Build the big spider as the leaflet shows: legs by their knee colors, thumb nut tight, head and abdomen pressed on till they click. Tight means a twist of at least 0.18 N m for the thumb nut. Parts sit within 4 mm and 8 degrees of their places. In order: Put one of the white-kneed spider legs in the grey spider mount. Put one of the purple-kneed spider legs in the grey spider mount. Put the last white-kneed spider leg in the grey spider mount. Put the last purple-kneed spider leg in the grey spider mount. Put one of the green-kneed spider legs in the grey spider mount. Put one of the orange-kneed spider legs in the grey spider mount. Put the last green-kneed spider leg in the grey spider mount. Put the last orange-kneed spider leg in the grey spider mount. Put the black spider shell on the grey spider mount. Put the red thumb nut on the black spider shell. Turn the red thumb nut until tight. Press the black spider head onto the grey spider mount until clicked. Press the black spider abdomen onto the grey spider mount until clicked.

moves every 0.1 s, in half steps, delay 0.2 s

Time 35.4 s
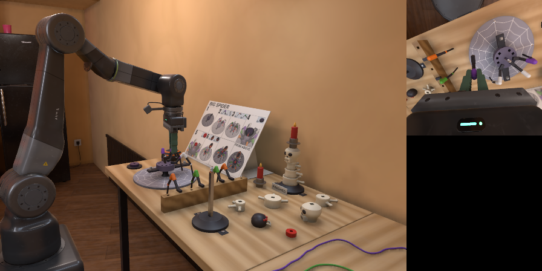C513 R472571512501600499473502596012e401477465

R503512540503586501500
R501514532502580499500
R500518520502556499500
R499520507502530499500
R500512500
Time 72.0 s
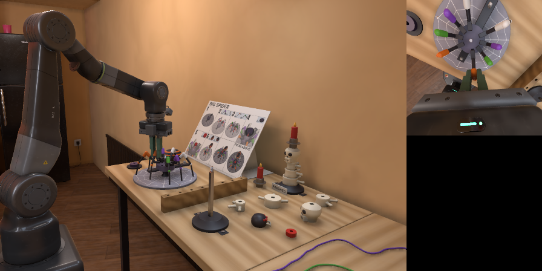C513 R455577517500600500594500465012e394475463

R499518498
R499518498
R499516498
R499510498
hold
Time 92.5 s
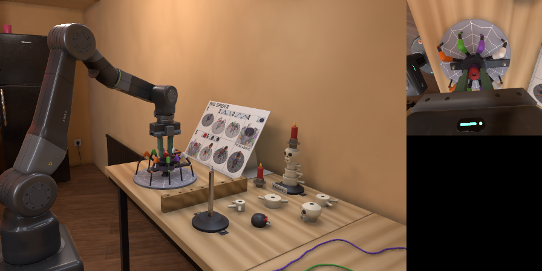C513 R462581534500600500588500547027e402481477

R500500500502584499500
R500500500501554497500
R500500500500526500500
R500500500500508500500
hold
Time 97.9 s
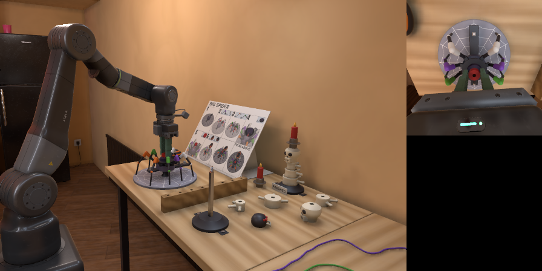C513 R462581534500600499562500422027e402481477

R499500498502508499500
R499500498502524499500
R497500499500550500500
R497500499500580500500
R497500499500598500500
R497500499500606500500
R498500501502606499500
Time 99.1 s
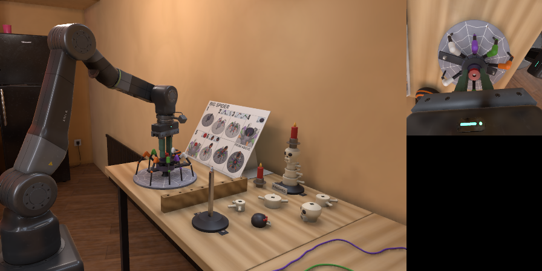C513 R462581534500600499438499421027e402481477

R499500503502606499500
R500500504502606499500
R500500504502606499500
R502500504501604497500
R502500504501604497500
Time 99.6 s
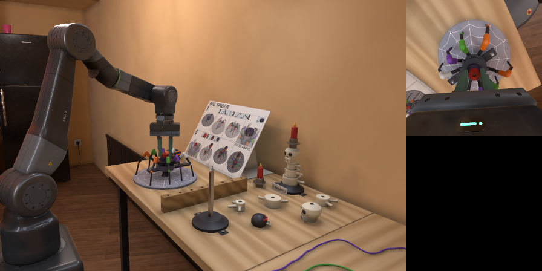C513 R462581534500600500400500507027e402481477

R502500504502606499500
R502498504502606499500
R503498503502606499500
R503498503502606499500
R503498501501606497500
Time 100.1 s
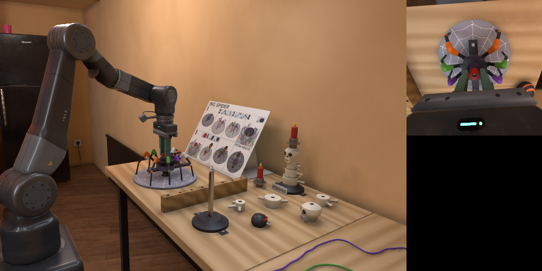C513 R461581534500600499450500586027e402481477

R503498501501606497500
R503498501501606497500
R503498501500606500500
R503498501500606500500
R502498499501606497500
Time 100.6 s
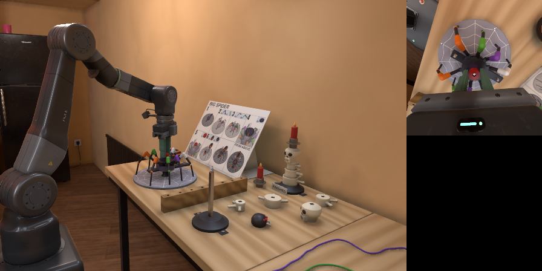C513 R461582534500600500544500590027e402481477

R502498499501606497500
R502498499499606498500
R502498499500604500500
R502498499502590499500
R500498500502566499500
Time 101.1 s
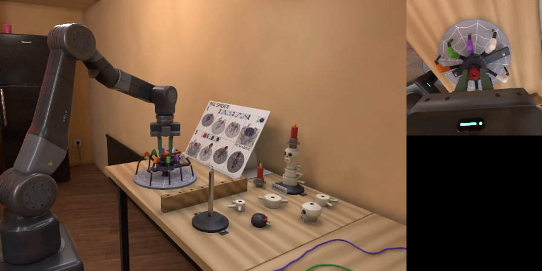C513 R462582534500600499599500514027e402481477

R500500500499538498500
hold
R500498500500504500500
hold
hold
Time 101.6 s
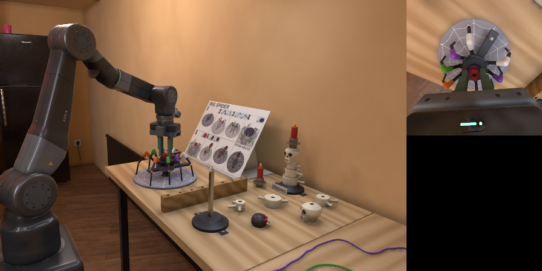C513 R462582534500600499593500463027e402481477

R500498500502498499515
R500498500502498499510
hold
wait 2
R499500498
R498500496500490500500
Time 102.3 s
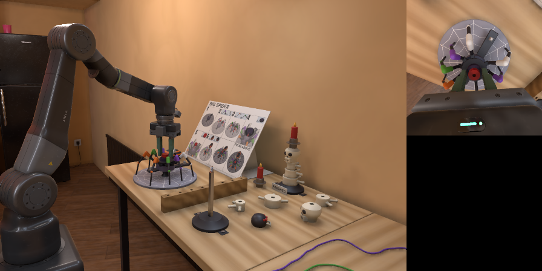C513 R462582534500600500593500463036e402481477

R498500496500476500500
R499498498500450500500
R499498498500420500500
R499498498500402500500
R499498498500396500500
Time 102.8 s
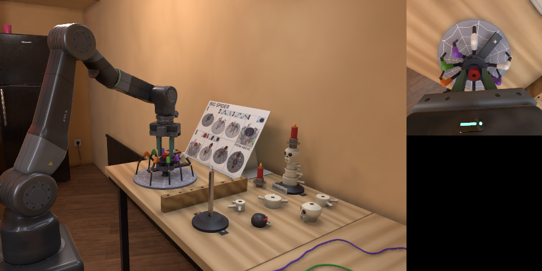C513 R462582534500600500598500481037e402481477

R499498498500396500500
R499498498500396500500
R499500498500394500500
R499500498498394501500
R499498498498396501500
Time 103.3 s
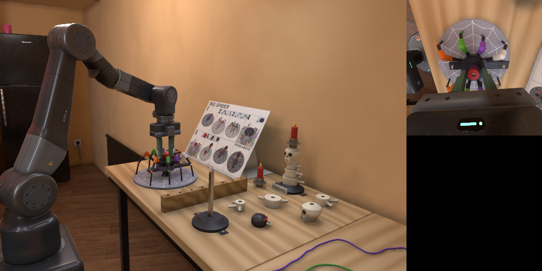C513 R462582534500600500573500569037e402481477

R497498499500396500500
R499498498501394502500
R499498498500394500500
R499500498500396500500
R497500499500396500500
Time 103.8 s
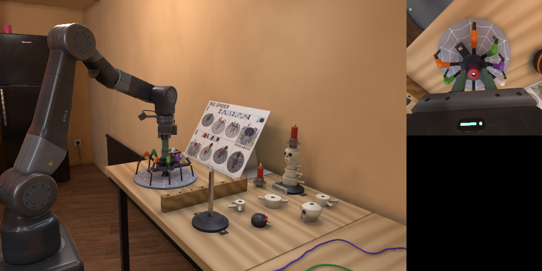C513 R462582534500600500483500599037e402481477

R499498498500394500500
R499498498500394500500
R499498498500396500500
R499498498500396500500
R499498498500394500500
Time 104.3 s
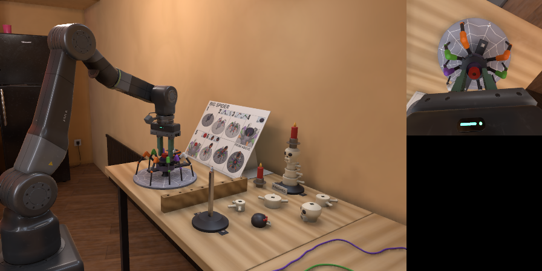C513 R462582534500600500409500541037e402481477

R499500498500394500500
R499500498500396500500
R499498498500396500500
R499498498500396500500
R499498498500394500500
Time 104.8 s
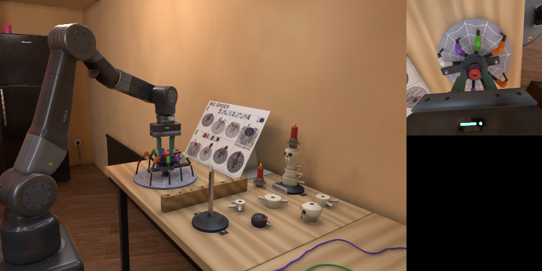C513 R462582534500600500415500448037e402481477

R499498498500394500500
R499498498500396500500
R499500498500396500500
R499500498500394500500
R497498499500410500500
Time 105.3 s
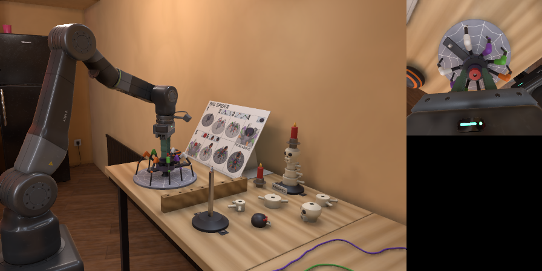C513 R462582534500600500495500400037e402481477

R497498499500436500500
R499498498500462500500
hold
hold
hold
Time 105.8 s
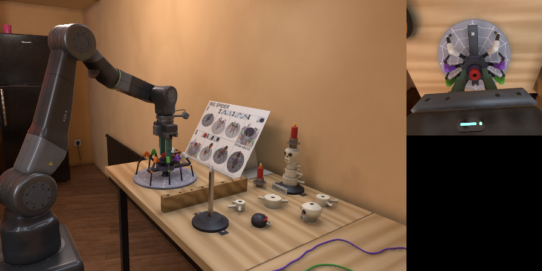C513 R462582534500600499561499421037e402481477

R499500498502500499464
hold
hold
hold
hold
hold
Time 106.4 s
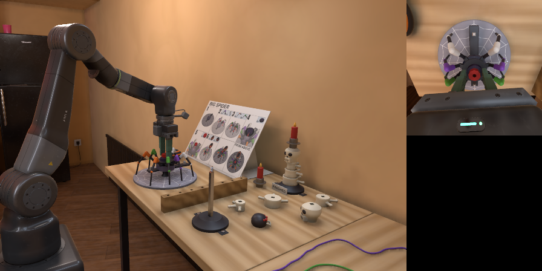C513 R462582534500600500562500421037e402481477

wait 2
R497498499500508500500
R497498499500524500500
R497498499500550500500
R497498499500580500500
R497498499500598500500
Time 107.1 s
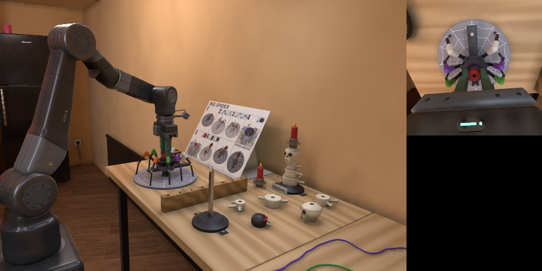C513 R462582534500600500556500417027e402481477

R497498499500606500500
R497498499500606500500
R498498501500606500500
R498498501500606500500
R497498503500606500500
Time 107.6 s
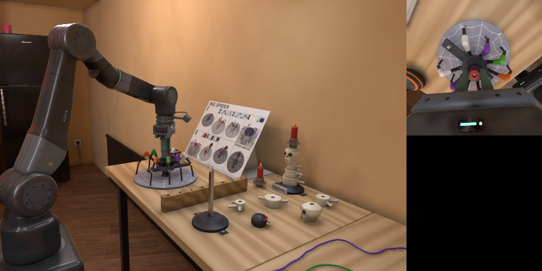C513 R462582534500600500473500404027e402481477

R497498503500606500500
R499498503500606500500
R500498504502606499500
R500498504502606499500
R500498504502606499500
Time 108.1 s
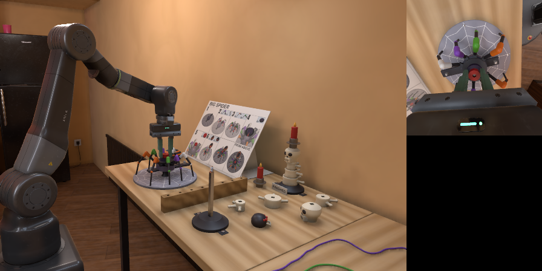C513 R462582533500600499405500468027e402481477

R502498504502606499500
R502498504502606499500
R502498504501606497500
R502498504501606497500
R503498503501606497500
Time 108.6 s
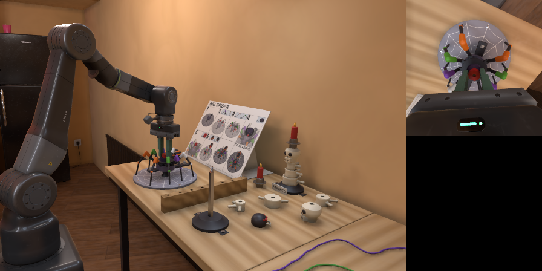C513 R461582534499600499420500561027e402481477

R503498503501606497500
R503498503501606497500
R505498502501606497500
R504498500499606498500
R504498500499606498500
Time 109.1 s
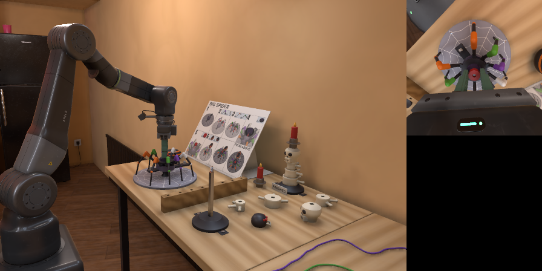C513 R461582534499600500506500600027e402481477

R504496500499606498500
R504496498499606498500
R504496498499606498500
R504496498499606498500
R501496497499606498500
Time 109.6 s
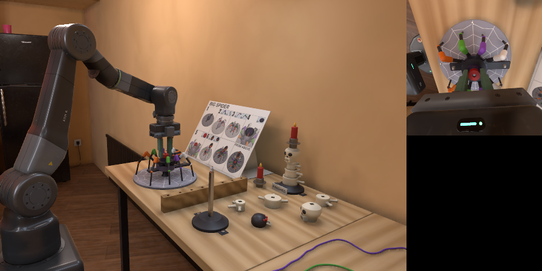C513 R461582534499600500586501551027e402481477

R501496497499590498500
R501498497499564498500
R501498497499538498500
hold
hold
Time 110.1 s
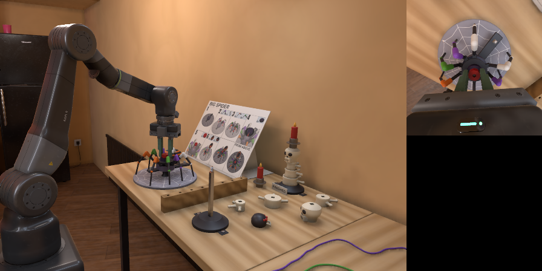C513 R462582534499600500596500470026e403481477

hold
R499498498500500500515
R499498498499500498510
hold
R499498498500500500500
hold
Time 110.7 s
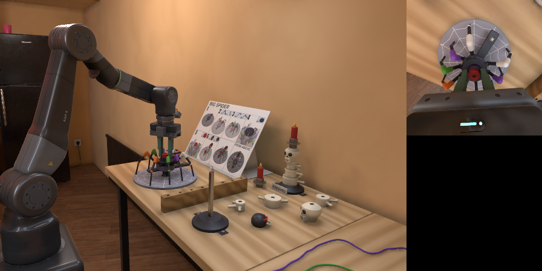C513 R462582534500600500593500464040e403481477

hold
R499500498500492500500
R499500498500476500500
R499500498500450500500
R499500498500420500500
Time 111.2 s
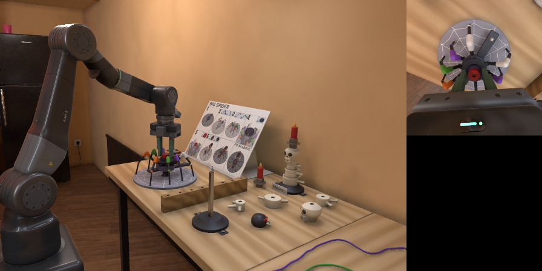C513 R462582534500600500594500466036e403481477

R497498499500402500500
R497498499500398500500
R498498496501396502500
R498498496501396502500
R499498498500396500500
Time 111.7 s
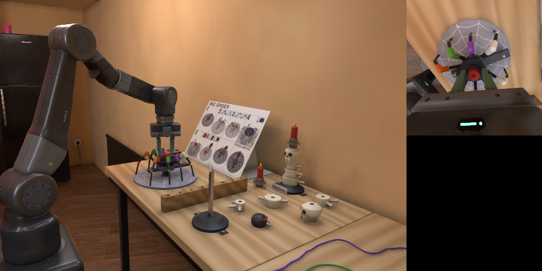C513 R462582534500600499593500536036e402481477

R499498498500396500500
R499500498500396500500
R499500498500396500500
R499498498500396500500
R499498498500396500500
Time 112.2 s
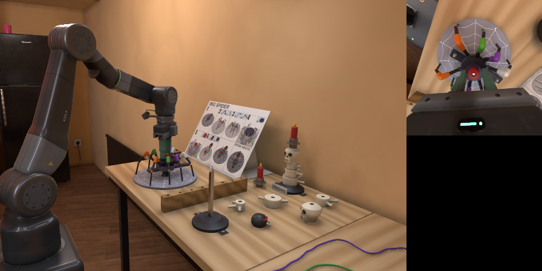C513 R462582534500600500523500597036e402481477

R499498498500410500500
R499498498500436500500
R499498498500462500500
hold
hold
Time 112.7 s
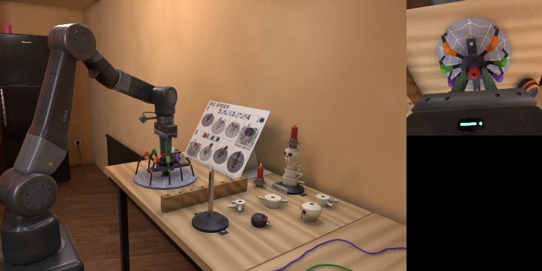C513 R462582534500600500443500582036e402481477

R499500498500500500500
R499500498500500500464
hold
hold
hold
hold
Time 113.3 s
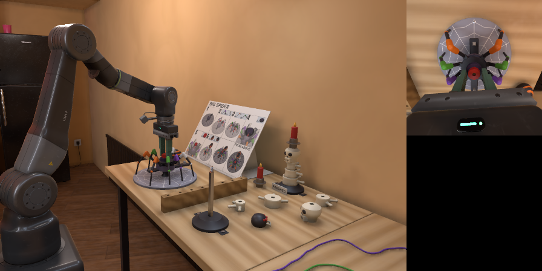C513 R462582534500600500437500578027e402481477

hold
R497498499500508500500
R497498499500524500500
R497498499500552500500
R497498499500582500500
R497498499500602500500
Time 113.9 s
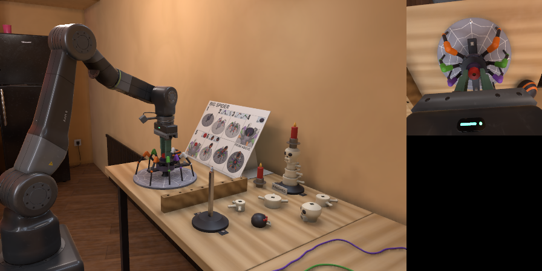C513 R462582534500600500448500585026e402481477

R497498499500608500500
R498498501500610500500
R498498501500610500500
R498498501500610500500
R499498503500610500500
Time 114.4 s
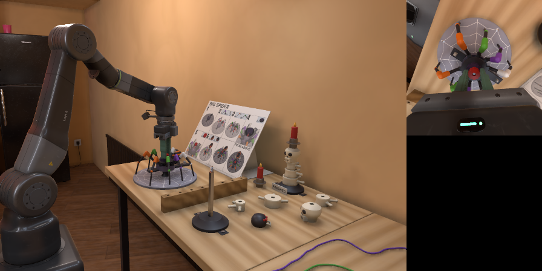C513 R462582534500600500538500592026e403481477

R499498503500610500500
R499498503500610500500
R499498503502596499500
R500498504501568497500
R502498504501540497500
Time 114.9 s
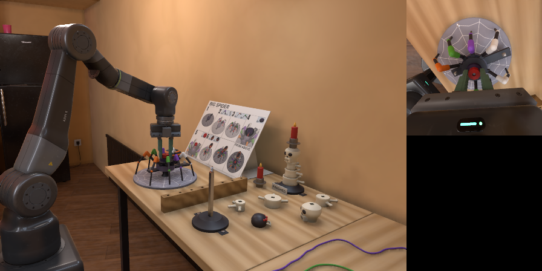C513 R462582534499600499598501518027e403481477

R502498504502518499500
hold
hold
R500500500500500500500
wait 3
R499498498
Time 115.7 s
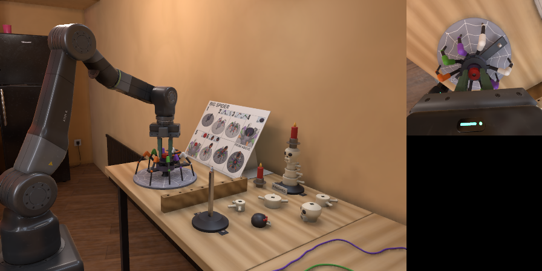C513 R462582534500600499600500494026e403481477

hold
hold
hold
R499498498500500500515
R499498498500500500510
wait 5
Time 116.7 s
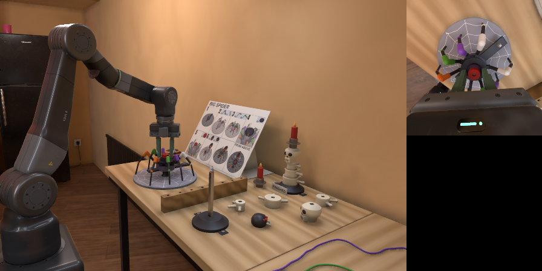C513 R462582534500600499600500494036e403481477

hold
hold
R499500498
R501500497502502499500
R500500496
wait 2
R499496498
R500480500
R503462497500498500500
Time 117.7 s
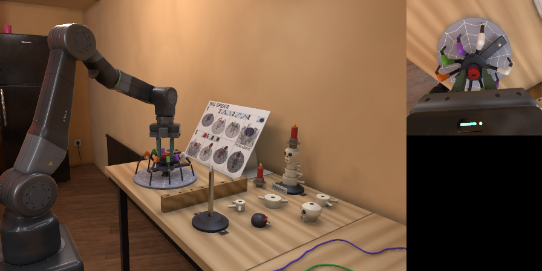C513 R462583533500600500600500493036e402481477

R523448474502482504500
R547446444502466505500
R569460419503458507500
R580478405503456507500
R585492401503456507500
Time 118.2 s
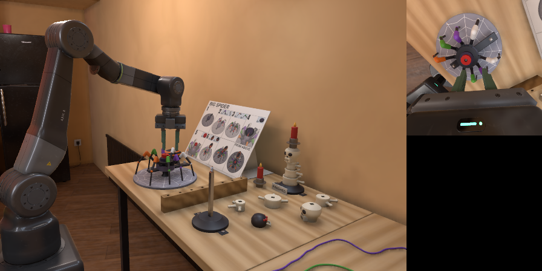C513 R469572526497600501599503510036e403479472

R584498399503458507500
R582504400502460505500
R583506402504460505500
R583510402505460506500
R585512401505460506500
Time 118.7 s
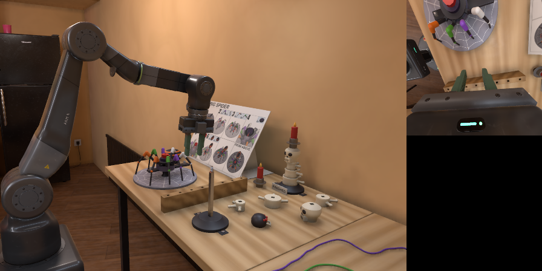C513 R492571500490599502588508547036e414481467

R585514401506460504500
R583516402506462504500
R581518402506462504500
R582522404507460506500
R580526405509460505500
